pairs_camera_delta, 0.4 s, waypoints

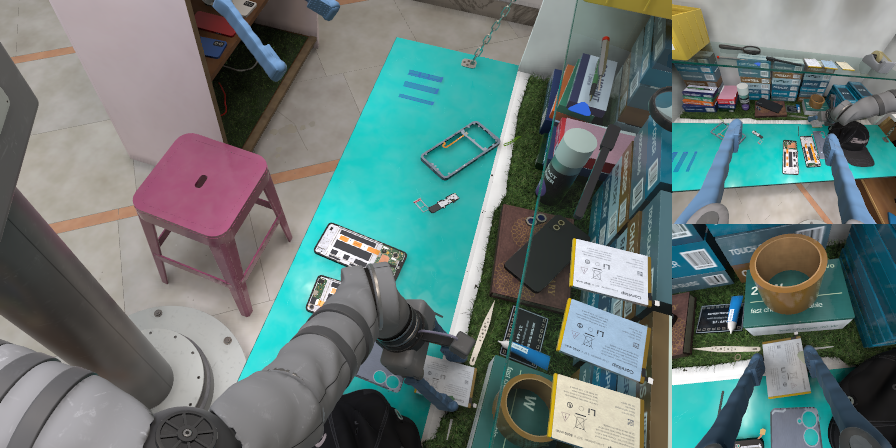R 175 238 816, 54 59 61, -30 81 -51, 62. L -44 -253 718, 76 62 19, -49 75 -45, 124. Camera 848, 0 -54 -84

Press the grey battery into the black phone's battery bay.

R: position x=-41 y=-80 z=+7 rotation rx=+0.2 ry=+0.0 rz=+2.8 grip=-9 | L: position x=+0 y=+0 z=+0
